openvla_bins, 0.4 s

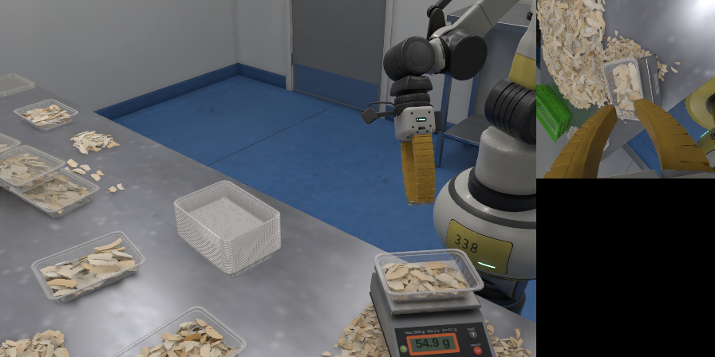R 274 43 1003, 7 100 -6, -2 6 100, 30. Camera 762, -4 -87 -49

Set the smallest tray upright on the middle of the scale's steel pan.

128 124 125 128 128 128 69
